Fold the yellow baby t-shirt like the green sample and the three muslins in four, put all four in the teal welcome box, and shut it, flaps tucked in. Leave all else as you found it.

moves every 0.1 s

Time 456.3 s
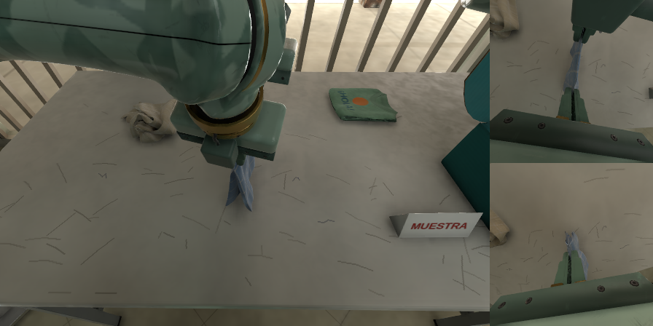C550 R503564332494600498596505472003e567508297 L496564308505594535596505471003e422516300 E500550

R510484497501513502500 L501484500501513502500
R511484497502513502500 L501485500501513502500e498502500
R511485496502513503500 L501486501502513503500
R511486496501513503500 L501487501502513503500
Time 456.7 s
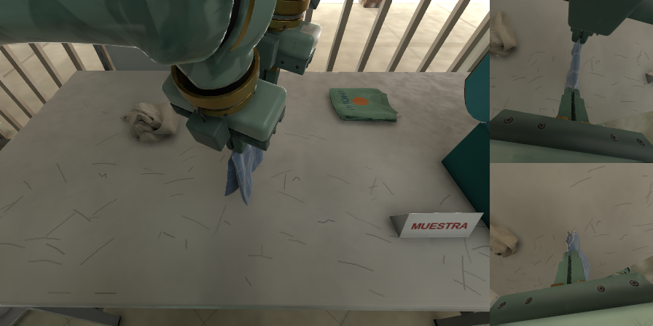C550 R507557331491600503588510453003e574505295 L496557309509593535588510453003e421515299 E500550

R512487495501513502500 L502486502502513502500
R512488494501513502500 L502487502501513502500
R512488495501513502500 L501488501501513503500
R512488495501513502500 L502489501502513503500
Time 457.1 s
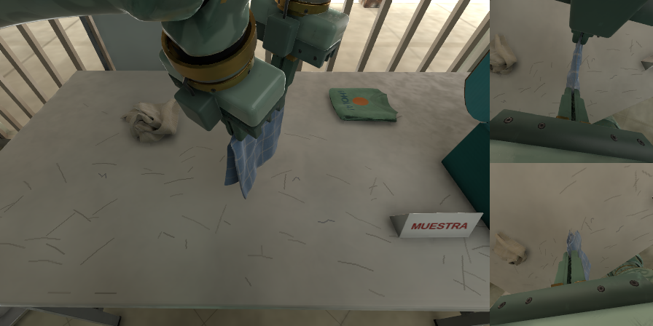C550 R513552329488599506577513437003e581503292 L497552309512593535576514436003e420515299 E500550

R512488494501513502500 L502489502502513502500
R511489494502513502500 L502489502502513502500
R510490494502513502500 L502489502502513502500e501506502
R509490494502513502500 L502490501502513502500e502506502
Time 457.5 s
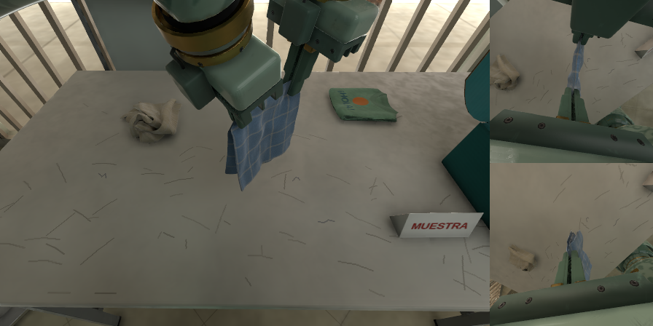C550 R517547326487598512562518423003e588501288 L498547310517592535561518423003e420517299 E500550

R509490494502513501500 L502491502502512502500e502506502
R508490494502513501500 L502491502503512501500
R508491493502513501500 L503491501503513501500
R508491493502513501500 L504491502502513501500
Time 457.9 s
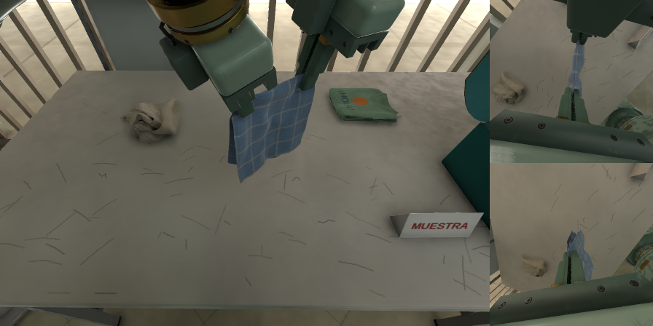C550 R521543324488598518545521413003e592499285 L499543311521591534545522413003e420519300 E500550

R509491492503513501500 L504491502502513501500
R508491492503512501500 L504492502503513500500
R508491492502513500500 L504492502503513500500
R507493491502513500500 L504492502503513501500
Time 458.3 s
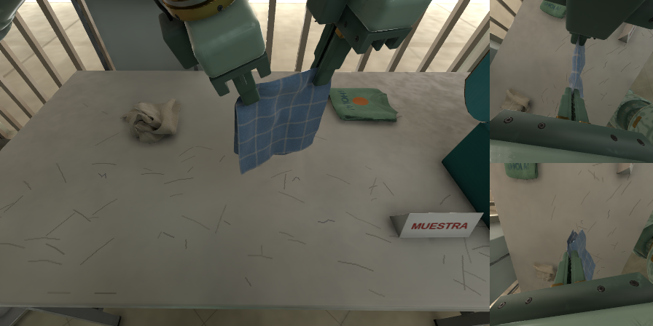C550 R524540321491597524527525407003e595497282 L500540313527590533527526407003e421522301 E500550

R507493491502513501500 L504493502503513501500
R507493491502513501500 L505493503503513501500
R507494490503513501500 L505493503503513501500e507510503
R506494490503512501500 L505494502502513501500e508511503
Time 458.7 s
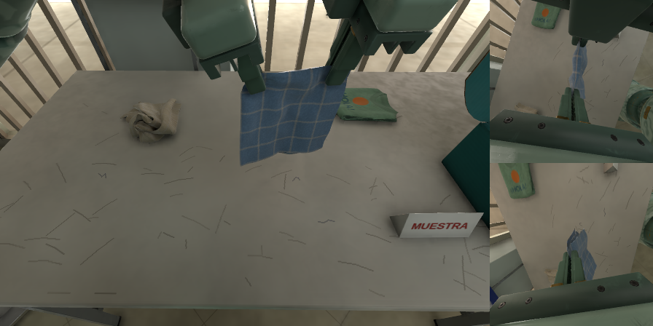C550 R527537317495595529508530405003e598495278 L502537314532590530507530405003e424525302 E500550

R505495492502510501500 L504496501502510501500
R503496495501507500500 L503497501502506500500
R501498497 L501498501501503500500
R500499499500501500500 L500499500
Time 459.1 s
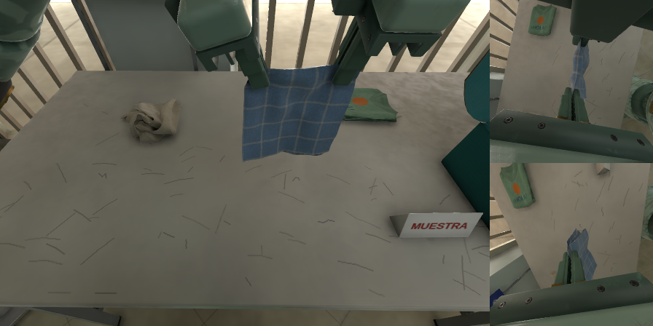C550 R529536315497595531500531405003e598493277 L503536315534589529499531405003e425528303 E500550

hold
hold
R500500499
hold
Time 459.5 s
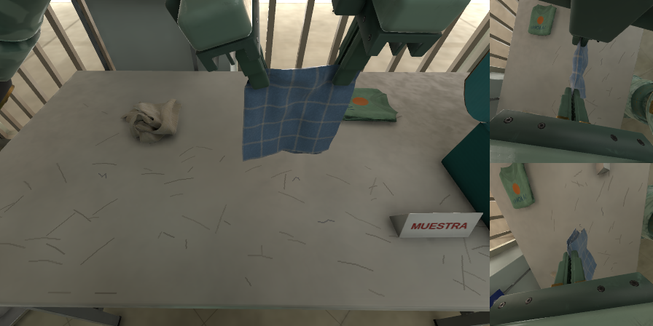C550 R529536315497595531500531405003e598494277 L503536315534589529499531405003e425528303 E500550

hold
hold
hold
hold
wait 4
